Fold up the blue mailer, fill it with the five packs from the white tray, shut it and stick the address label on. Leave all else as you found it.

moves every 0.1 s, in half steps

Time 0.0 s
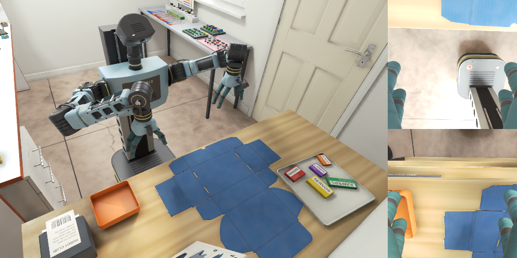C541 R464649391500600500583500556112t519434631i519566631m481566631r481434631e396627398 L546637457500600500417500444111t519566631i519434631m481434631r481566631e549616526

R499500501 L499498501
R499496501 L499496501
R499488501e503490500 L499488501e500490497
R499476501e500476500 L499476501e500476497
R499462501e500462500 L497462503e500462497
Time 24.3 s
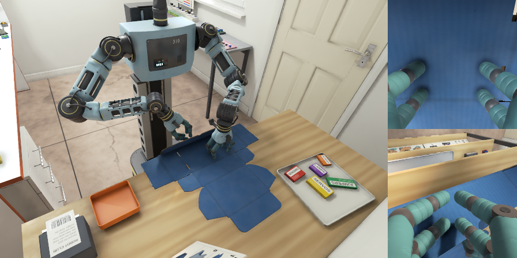C541 R499670431558580512568443547004t518490631i519510631m481510632r481489631e394630418 L538680417500600500584500554060t519538631i519462631m481462631r481538631e559631490

R398512517565470481500
R380522505554478476500 Lm500501501
R376522481542486473500r500501500
R382522454528496473500r500503499 Lm500501501r500498501
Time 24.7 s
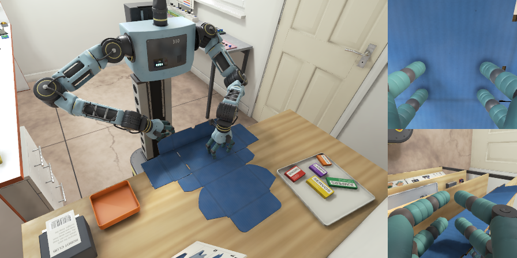C541 R479672433564564543554423535004t518490631i519510631m481510632r481487632e375616422 L538680417500600500584500554060t519538631i519462631m481462631r481539631e559631490

R408518432516502475500 Li500500501
R443516419509504482500 Lm500501501
R482512419
R516508424r500501500 Lr500498500
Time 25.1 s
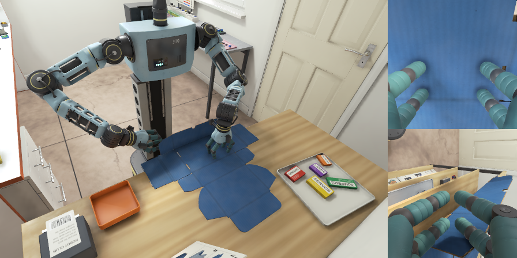C541 R470674421570555545546417530004t518490631i519510631m481510632r481489631e370610425 L538680417500600500584500554060t519539631i519462631m481462631r481539631e559631490

R542500436m500500499 Lt500497500
R562494450500502500500
R573488469m500499499 Lr500497500
R579486489
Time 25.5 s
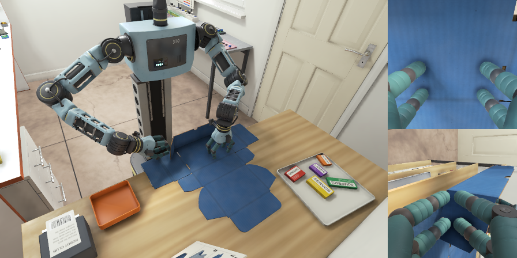C541 R480673412571554545546416529004t518490631i519510631m481509630r481490631e377619422 L538680417500600500584500554060t519538631i519462631m481462631r481539631e559631490

R577486507 Lm500501500
R572488521m500502501
R565492533
R561496542i500506503
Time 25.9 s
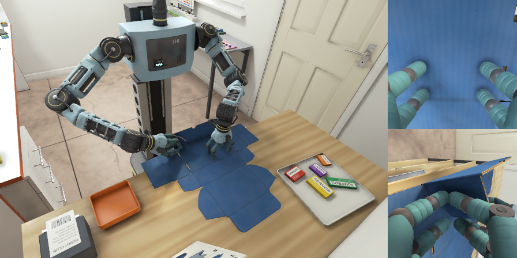C541 R492672415571554545546416529000t518489632i519504628m481509631r481490631e384624420 L538680417500600500585500553059t519538631i519463631m481463631r481539631e559631490

R538494522i500509504
R496488476i500507503 Lt500497500i500499500m500499500
R458476432i500502501e484472492 Lr500497500
R436462405
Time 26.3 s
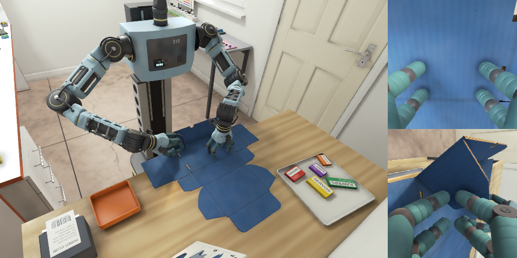C541 R491669411571555545546416529005t518490631i519511632m481510631r481490631e385625419 L538680417500600500585500553059t519537631i519462631m481462631r481538631e559631490

R441460416 Lm500501500
R461470446
hold
hold
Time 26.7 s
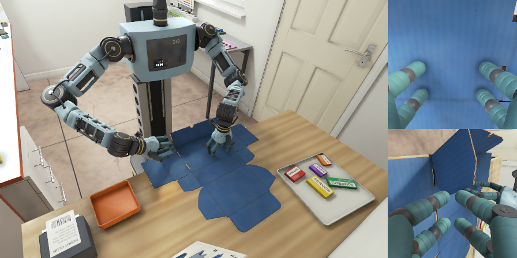C541 R484664402571554544546416529005t518490631i519511632m481510631r481490631e382620418 L538680417500600500585500553059t519538631i519462631m481462631r481538631e559631490

L502516501
hold
L501514503
L497496508t500498501m500501501
L491480518
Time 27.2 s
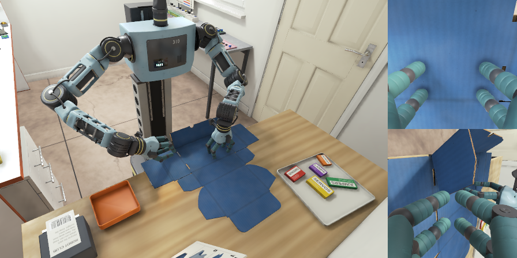C541 R484664401571554545546416529005t518490631i519511632m481510631r481490631e382620418 L538680417500600500585500553059t519537631i519462631m481462631r481538631e559631490

L476474547t500499500i500500501
L463476574t500501499r500501500
L457492584m500499500r500502500
L462508576t500502500i500500499
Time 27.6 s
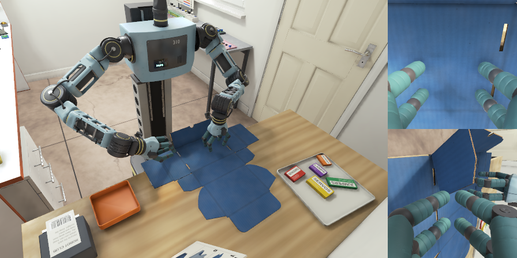C541 R484664401571554545546416529005t518490631i519511632m481510631r481490631e382620418 L533676426500600499585500553059t519537631i519462632m481463632r481537631e562634496

L476524551i500500499
R499498494t500495500i500505500m500506501r500495500 L487534530500500500500
R491478458502500497500t500483500i500517500m500518501r500483500 L493528514493500496500
R483454420503500492500t500473500i500528499m500529500r500471500 L496514509487500491500
